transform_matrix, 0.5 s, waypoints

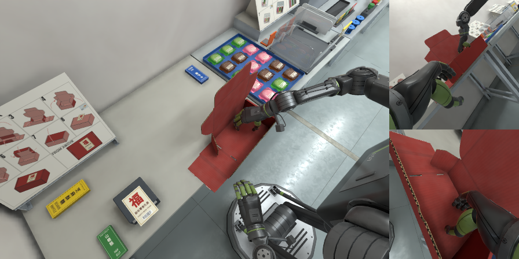R 441 -49 797, -1 0 -100, 73 68 -1, 56, tips 15 11 124, 21 82 125, 4 83 125, -12 83 121, -28 85 109. L 246 167 803, 59 -32 -75, -61 43 -66, 60, tips 15 -9 124, 21 -85 125, 4 -84 125, -12 -85 122, -28 -87 109. Base. Camera 249 422 1597, 37 -31 -87, -64 -77 0
right matrix: -0.684 0.729 -0.010 0.441 0.729 0.684 -0.004 -0.049 0.004 -0.010 -1.000 0.797; gripper: 0.056; thumb: 0.015 0.011 0.124; index: 0.021 0.082 0.125; middle: 0.004 0.083 0.125; ring: -0.012 0.083 0.121; little: -0.028 0.085 0.109
left matrix: -0.532 -0.611 0.586 0.246 -0.844 0.432 -0.316 0.167 -0.060 -0.663 -0.746 0.803; gripper: 0.060; thumb: 0.015 -0.009 0.124; index: 0.021 -0.085 0.125; middle: 0.004 -0.084 0.125; ring: -0.012 -0.085 0.122; little: -0.028 -0.087 0.109
base: 0.000 0.000 0.000

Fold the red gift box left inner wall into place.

right matrix: -0.685 0.729 -0.009 0.440 0.729 0.685 -0.005 -0.050 0.003 -0.010 -1.000 0.792; gripper: 0.058; index: 0.020 0.083 0.126
left matrix: -0.524 -0.616 0.587 0.243 -0.849 0.429 -0.307 0.156 -0.063 -0.660 -0.749 0.798; gripper: 0.061; index: 0.021 -0.085 0.126; middle: 0.004 -0.085 0.125
